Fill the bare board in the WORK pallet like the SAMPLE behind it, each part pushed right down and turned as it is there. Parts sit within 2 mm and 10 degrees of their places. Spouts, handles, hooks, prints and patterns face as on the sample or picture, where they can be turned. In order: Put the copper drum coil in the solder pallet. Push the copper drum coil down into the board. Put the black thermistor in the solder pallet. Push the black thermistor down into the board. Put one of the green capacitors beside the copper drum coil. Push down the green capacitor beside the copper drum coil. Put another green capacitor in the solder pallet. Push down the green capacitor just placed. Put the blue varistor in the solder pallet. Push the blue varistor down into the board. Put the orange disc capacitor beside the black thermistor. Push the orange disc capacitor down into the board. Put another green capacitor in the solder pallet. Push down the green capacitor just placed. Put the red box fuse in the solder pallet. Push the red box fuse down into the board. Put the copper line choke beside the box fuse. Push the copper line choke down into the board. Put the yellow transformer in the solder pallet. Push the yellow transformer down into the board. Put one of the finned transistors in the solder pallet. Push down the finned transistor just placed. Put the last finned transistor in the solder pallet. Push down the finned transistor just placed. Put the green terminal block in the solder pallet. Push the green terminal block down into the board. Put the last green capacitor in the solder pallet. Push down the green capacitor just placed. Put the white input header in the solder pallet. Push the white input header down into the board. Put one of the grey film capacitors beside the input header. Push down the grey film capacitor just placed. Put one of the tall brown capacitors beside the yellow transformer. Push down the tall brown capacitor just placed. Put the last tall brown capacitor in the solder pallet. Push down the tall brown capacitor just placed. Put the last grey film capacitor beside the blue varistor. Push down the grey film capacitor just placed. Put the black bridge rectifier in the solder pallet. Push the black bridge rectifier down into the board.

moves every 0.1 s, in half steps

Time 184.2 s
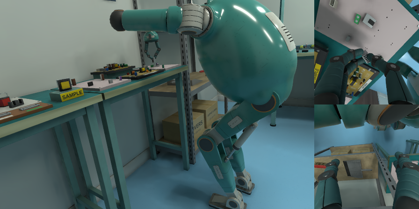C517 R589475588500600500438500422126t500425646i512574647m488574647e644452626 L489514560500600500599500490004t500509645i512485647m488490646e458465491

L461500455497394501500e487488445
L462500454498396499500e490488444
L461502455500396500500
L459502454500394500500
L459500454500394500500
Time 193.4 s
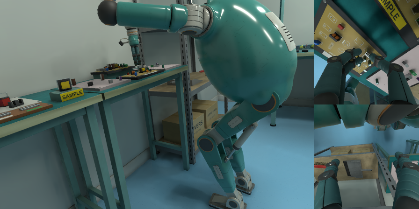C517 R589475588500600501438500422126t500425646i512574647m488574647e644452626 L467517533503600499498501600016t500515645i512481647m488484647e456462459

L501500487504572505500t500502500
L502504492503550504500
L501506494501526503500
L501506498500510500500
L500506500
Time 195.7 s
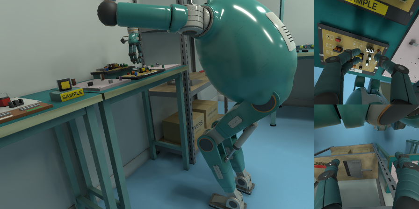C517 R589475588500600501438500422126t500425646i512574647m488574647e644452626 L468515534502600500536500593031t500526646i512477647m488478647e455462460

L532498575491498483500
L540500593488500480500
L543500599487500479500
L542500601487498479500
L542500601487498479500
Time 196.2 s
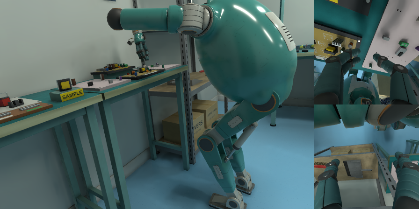C517 R589475588500600501438500422126t500425646i512574647m488574647e644451626 L477514555518598490536503593029t500524646i512477647m488478647e458465490

L543502599487498479500
L542502597488498480500
L535502581491498483500
L525504562493498487500
L514510537
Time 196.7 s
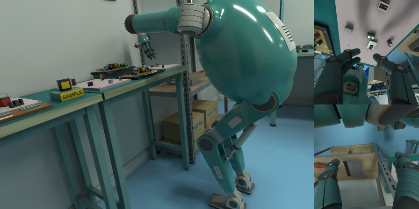C517 R589475588500600501438500422126t500425646i512574647m488574647e644451626 L489515580536591478535508593029t500524646i512477647m488478647e473469518

L506516517499500497500
L500520504
L499522502
L500518500
L500514500
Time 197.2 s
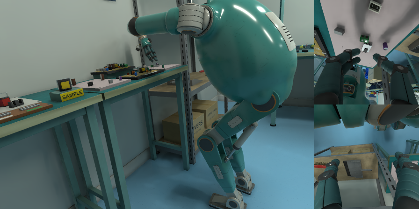C517 R589475588500600501438500422126t500425646i512574647m488574647e644451626 L490519582538590478535508593029t500524646i512477647m488478647e475472521

L498508499
hold
hold
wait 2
L500502500
L503506499
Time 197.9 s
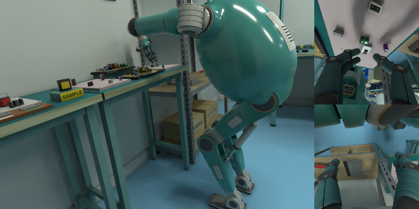C517 R589475588500600501438500422126t500425646i512574647m488574647e644452626 L490521582537590478535508593029t500524646i512477647m488478647e475472521

L503512499
L504518497
L504522497
L504522497
L504518497
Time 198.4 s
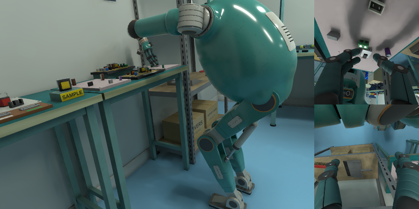C517 R589475588500600501438500422126t500425646i512574647m488574647e644452626 L491526582537590478535508593029t500524646i512477647m488478647e474475520

L504514497
L501510498
hold
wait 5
Lt500495499i500505501
hold
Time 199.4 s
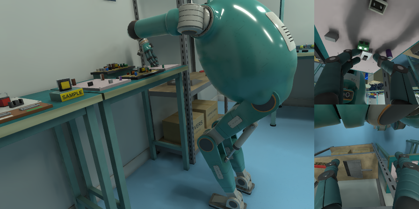C517 R589475588500600501438500422126t500425646i512574647m488574647e644452626 L491527581537590478535508593029t500524646i512478646m488478647e473476520

Lt500496500
L502506501500500500500
hold
Li500503500
hold
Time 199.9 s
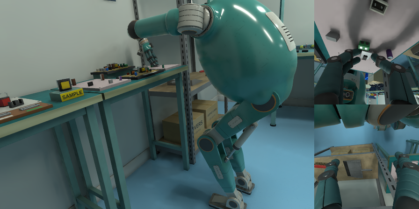C517 R589475588500600501438500422126t500425646i512574647m488574647e644452626 L491527581537590477535509593023t500519646i512479647m488478647e473475520

hold
hold
L501504503496500503500
L502502501493500505500
L502502501495500504500
Li500503500
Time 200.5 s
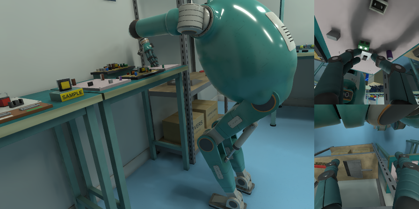C517 R589475588500600501438500422126t500425646i512574647m488574647e644452626 L491527581534590474535513593023t500519646i512481648m488478647e475475522

hold
Li500503501
hold
Lt500500499i500504500
hold
Lt500499499i500506498
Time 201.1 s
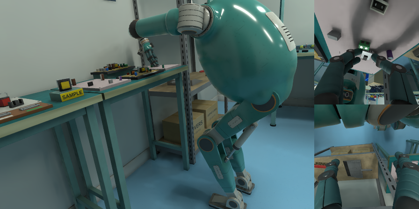C517 R589475588500600501438500422126t500425646i512574647m488574647e644451626 L491527581534590474535513593023t500520645i512482649m488478647e475475522

Li500505498
Lt500498500i500503498
Li500502498
Lt500497501
Li500503498
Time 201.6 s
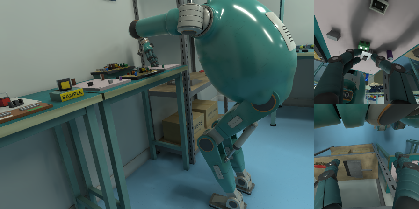C517 R589475588500600501438500422126t500425646i512574647m488574647e644451626 L491527581534590474535513593021t500518646i512482647m488478647e475475522

Lt500498501i500504498
Lt500499500i500506497
Lt500500499i500507498
L500502500t500501499i500508498
Lt500502498i500507499
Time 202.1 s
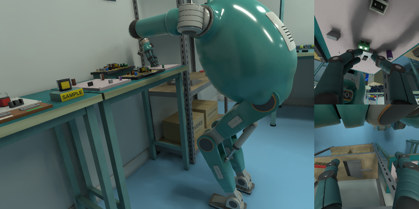C517 R589475588500600501438500422126t500425646i512574647m488574647e644452626 L491527581534590475535513593021t500519646i512484646m488478647e475475521

Lt500501498
Li500505500
Lt500496499i500503501
Lt500494500i500501501
Lt500494501i500499500
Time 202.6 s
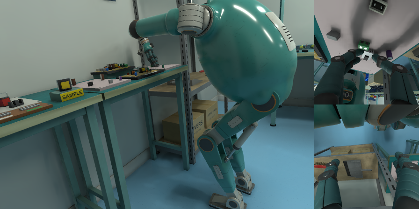C517 R589475588500600501438500422126t500425646i512574647m488574647e644451626 L491527581534590475535513593022t500521645i512486647m488478647e475475522

Lt500495501i500497499
L501502498500498500500t500494501i500495499
L501502494500492500500i500496499
L501500489498484499500t500496499i500500498
L503500486498476499500t500500498i500505498
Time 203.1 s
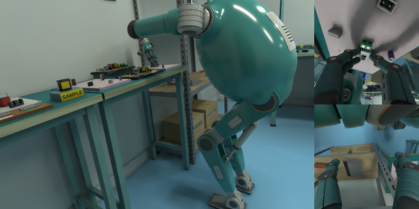C517 R589475588500600501438500422126t500425646i512574647m488574647e644452626 L491527580536590477527513595020t500515646i512479646m488478647e473475519

L504500484500466500500t500504497i500509498
L506500481500458500500i500506500e462494445
L505498478500452500500t500505498i500505501
L504498477500448500500t500503499i500505501
L501498478501444498500t500501501
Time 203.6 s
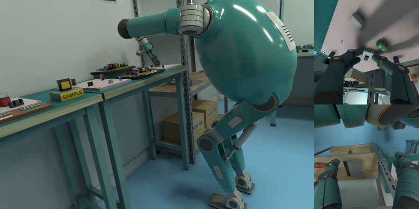C517 R589475588500600500438500422126t500425646i512574647m488574647e644452626 L493527575542591495485513598024t500522644i512485647m488478647e464474505

L500498479501444498500t500496502
L496500482500446500500i500501499
L494500485500448500500t500495502i500499498
L495500488501454498500t500495502i500496499
L497500489501460498500t500494501i500496499
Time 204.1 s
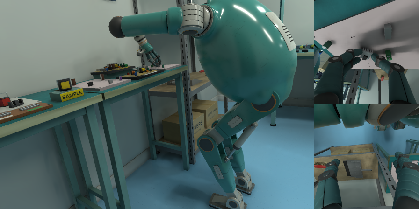C517 R589475588500600500438500422126t500425646i512574647m488574647e644452626 L492527571540590516442512580022t500518647i512482647m488478647e457473489

L498500492500468500500t500494499
L497500494500478500500
L497500496498488499500
hold
L500500500
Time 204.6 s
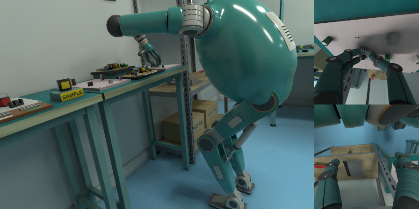C517 R589475588500600501438500422126t500425646i512574647m488574647e644451626 L491527570538590521431513571019t500515647i512479647m488478647e456472484

L500500500500500500500
hold
hold
Lt500503499i500503500
Lt500501500i500501500
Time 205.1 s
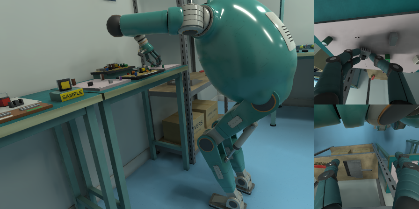C517 R589475588500600501438500422126t500425646i512574647m488574647e644451626 L491527570538590521431513571021t500516646i512479647m488478647e456472484

Lt500501500i500498500m500498500
Lt500501500i500496500m500497500
Lt500503500i500495500m500495500
Lt500509500i500495500
Lt500507500i500499500m500500499
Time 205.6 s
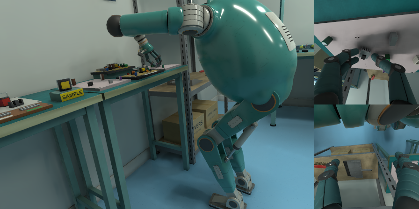C517 R589475588500600501438500422126t500425646i512574647m488574647e644451626 L491527570538590521431513571031t500522646i512474647m488473647e456472484

Li500502500m500504500
Lt500501499i500504500m500504500
L500500500504500497500i500503500
L498500499507500492500
L497500496510500487500
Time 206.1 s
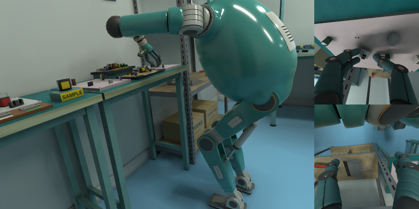C517 R589475588500600501438500422126t500425646i512574647m488574647e644451626 L491527570540589523431513571030t500524646i512477647m488477647e455473483

L497500496512500482500
L497502496515500477500
L497502496517500473500
L497502496518502471500
L497502496517502473500
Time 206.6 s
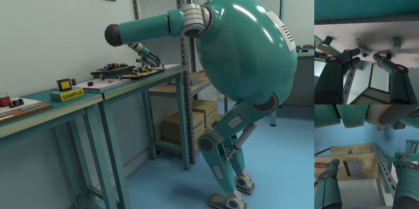C517 R589475588500600501438500422126t500425646i512574647m488574647e644452626 L491527569560572535435517574029t500524645i512477647m488477647e454482475

L497502496515500477500
L497502496516500479500
L497502496511500483500
L499502497506500490500
L500500500503500495500
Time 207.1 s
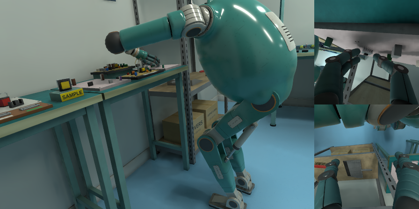C517 R589475588500600501438500422126t500425646i512574647m488574647e644451626 L491527569570558542438519576029t500524645i512477647m488477647e455490470

hold
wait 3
L502502501
L502506501
L502506501
L500504500
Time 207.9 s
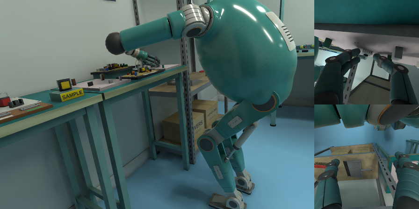C517 R589475588500600501438500422126t500425646i512574647m488574647e644451626 L491527569570558542438519576029t500524645i512477647m488477647e455491470

L500504500
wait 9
L500506500
hold
Lt500501501
hold
hold
Lt500493500i500506500
Lt500492500i500505501
hold
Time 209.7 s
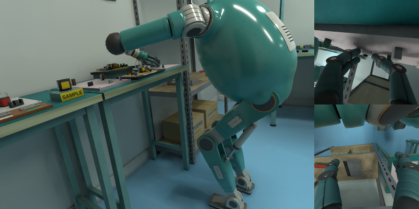C517 R589475588500600501438500422126t500425646i512574647m488574647e644451626 L491528569570557542438519576023t500518646i512479647m488477647e455491470

Lt500498500i500504501
Lt500502500
Lt500504500i500504500
Lt500506499
Lt500502500
